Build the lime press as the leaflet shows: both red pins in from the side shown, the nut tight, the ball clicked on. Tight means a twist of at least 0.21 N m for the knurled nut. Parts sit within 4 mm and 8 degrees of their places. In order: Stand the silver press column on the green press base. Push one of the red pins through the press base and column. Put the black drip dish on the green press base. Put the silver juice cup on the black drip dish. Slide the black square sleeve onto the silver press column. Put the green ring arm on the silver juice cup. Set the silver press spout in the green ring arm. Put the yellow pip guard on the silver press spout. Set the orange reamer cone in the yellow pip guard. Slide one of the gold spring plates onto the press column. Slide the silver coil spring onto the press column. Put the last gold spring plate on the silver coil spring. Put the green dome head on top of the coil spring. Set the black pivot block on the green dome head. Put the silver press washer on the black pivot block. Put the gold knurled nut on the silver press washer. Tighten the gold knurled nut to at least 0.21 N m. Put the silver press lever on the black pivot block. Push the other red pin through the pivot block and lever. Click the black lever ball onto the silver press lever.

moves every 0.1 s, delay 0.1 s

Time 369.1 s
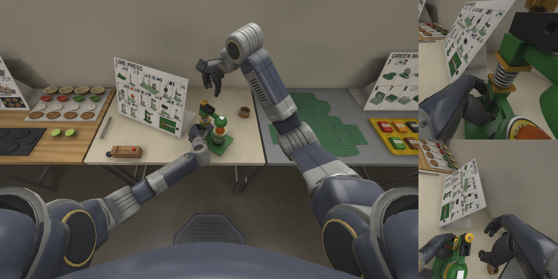C558 R500600367500600500450500586040t515519624i524574625m506574625r490540566l478539560e561597307 L493663365545564562581500441034t514479625i523429625m506429625r490457556l478458551e431627268 E500558

R484507494
R487506494 Lt497470489
R493503496
R497500498501500501500
Lt496470490i500512497m501510497
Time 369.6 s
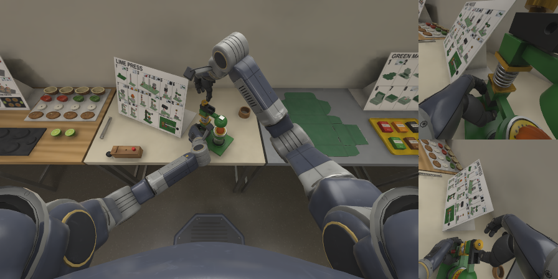C558 R494604365500600500450500586040t515519624i524574625m506574625r490540566l478539560e558598306 L493663365546564562581500441034t514478624i523429625m506429625r490457556l478458551e431627268 E500558

hold
hold
hold
R498499497 Lt495470490m500509498
hold
hold
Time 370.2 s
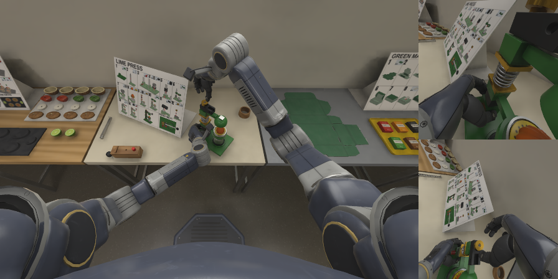C558 R493604365499600500450499586040t515519624i524574625m506574625r490540566l478539560e558598306 L493663365546564562581499441034t513478624i524429625m507429625r490457556l478458551e431627268 E500558

R499499498
Lt494470489
hold
R500504499500500499500
R500513499
R500518499
R501516499
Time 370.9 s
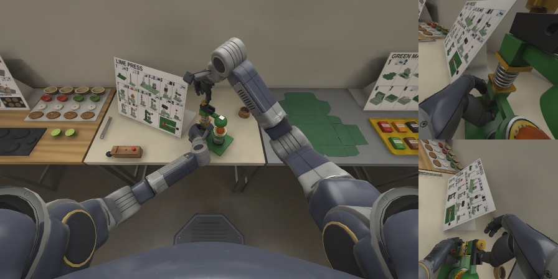C558 R493608365500600500450500586040t515519624i524574625m506574625r490540566l478539560e558600305 L493663365546564562581499441034t512478624i524429625m507429625r490457556l478458551e431627268 E500558

R500513499
R499511499
R500508499
hold
hold
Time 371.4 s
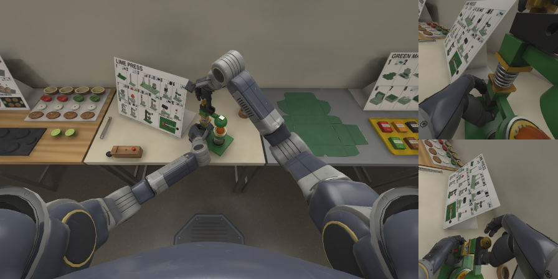C558 R493614365500600500450500586040t515519624i524574625m506574625r490540566l478539560e559604302 L493663365546564562581499441034t512478624i524429625m507429625r490457556l478458551e431627268 E500558

R499499498
hold
Rt500506500i500496500m500495500
hold
Ri500496501m500495500 Li499511498
Rt500504500i500496501m500495500
Rt500504500i500495500m500495500
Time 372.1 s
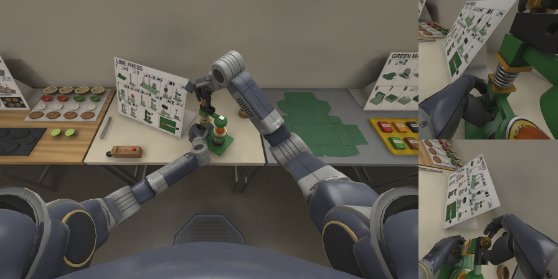C558 R493614365500600500450500586030t515525624i524570626m506569625r490540566l478539560e559604302 L493663365546564562581499441034t512478624i524429625m507429625r490457556l478458551e431627268 E500558

Rt500504500i500493500m500495500
Rt499500500i500493500m500497500
Ri500494500m500500499
Ri499493499
Rt501515497i499494498m500493498r500500499l501500499
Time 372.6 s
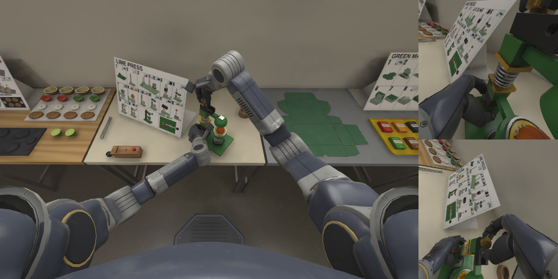C558 R493614365500600500450500586023t515525625i524562626m506565625r490540566l478539560e559604302 L493663365546564562581499441034t512478624i524429626m507428626r490457556l478458551e431627268 E500558

Rt503526492i498490496m499488496r500500497l501500497
Rt503524492
Rt503526491i498489496m499488495r500500497l501500497
Rt501513497i499495499m500493498r500500499l501500500
Rt500499500i500500501m501500500r500500502l500500502
Rt500498500i500502500m501501500r500500502l500500502
Rt500497500i500503500m500503500
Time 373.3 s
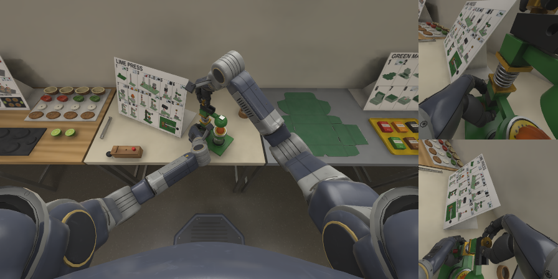C558 R493614365500600500450500586020t515528625i524561626m506565626r490540563l479539557e559604302 L493663365546564562581499441034t512478624i524429626m507428626r490457556l478458551e431627268 E500558

Rt500497500i500504499m500504500
Rt500496500i500504500m500504500
Rm500502500
Rt499500500i500504500r500500501l500500501
Rt500501500i499503500
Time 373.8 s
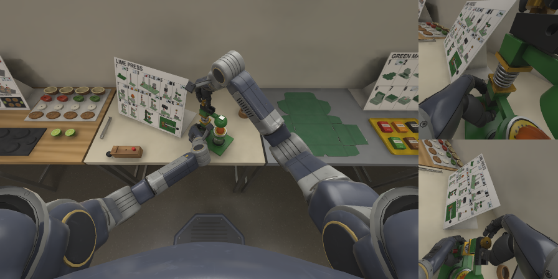C558 R493614365500600500450500586030t515523625i524566626m506569626r490540565l479539558e559604302 L493663365546564562581499441034t512478624i524429626m507428626r490457556l478458551e431627268 E500558

hold
R500499499500499500500t500501500
R500499499500497500500
R501499500500496500500
R501499500500496500500
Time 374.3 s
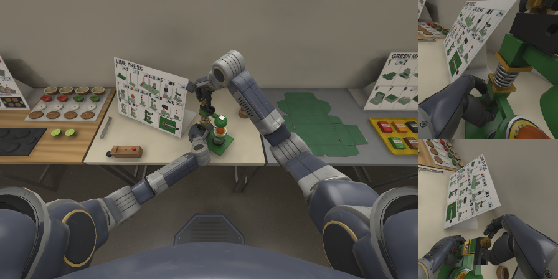C558 R493614366500600500448500585030t515524625i523569626m506569626r490540566l479539559e559604302 L493663365546564562581499441034t512478624i524429626m507428626r490457556l478458551e431627268 E500558

R500499500500497500500
R500499499500498500500
hold
hold
R499499498
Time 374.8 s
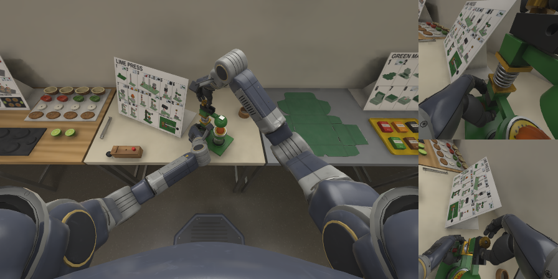C558 R494614366500600500444500583030t515524625i523569626m506569626r490540566l479539559e560603302 L493663365546564562581499441034t512478624i524429626m507428626r490457556l478458551e431627268 E500558

Rt500506500i500494500m500494500
hold
Rt500503500i500494500m500494500
Rt500500499i500499500m500494500
Rt501509498i500496499m500497499
Rt502524493i499490497m499492496r500501498l500500498
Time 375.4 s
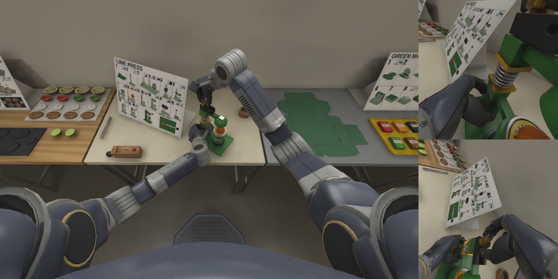C558 R494614366500600500444500583023t515525625i524564626m506563626r490540566l479539559e559603302 L493663365546564562581499441034t512478624i524429626m507428626r490457556l478458551e431627268 E500558

Rt503529490i498487495m499490494r500500497
Rt503527491m499489495r500500497l501500497
Ri497486495m500488495r500500497
R499499499501504500500r500500497l501501498
R499499499501512500500r500500497l500501498
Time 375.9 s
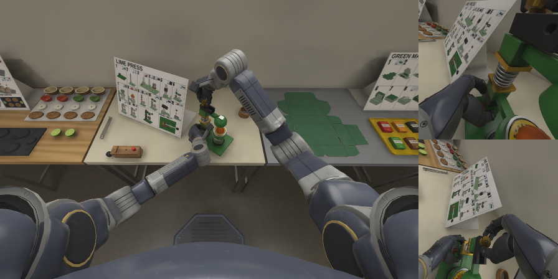C558 R494614366500600500445500583020t514529624i524564625m506563625r490540562l479539556e559603302 L493663365546564562581499441034t512478624i524429626m507428626r490457556l478458551e431627268 E500558

R499499499500517500500
R500499499500518500500r500501497l500500498e494497503
R500499498500518499500t506528490i498485495l500501498
R500499499500519499500t508531488i498484495m499486494r500501498l500501498
R499499499500519500500t510534486i497482494m499484493r500501498l500501498
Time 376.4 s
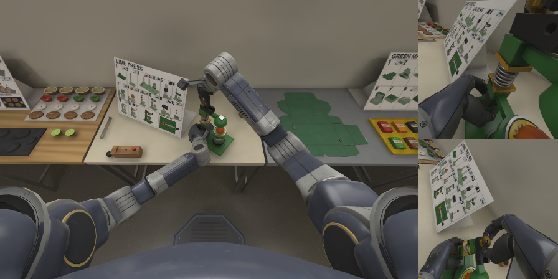C558 R494614366500600500473500596019t510529624i524563625m506563625r490541558l479541553e557603303 L493663365546564562581499441034t512478624i524429626m507428626r490457556l478458551e431627268 E500558

R500499499500519500500t511535485i496482493m499484492
R500499499500514499500r499501499
R500499499500507499500t512535485r499502499
hold
hold
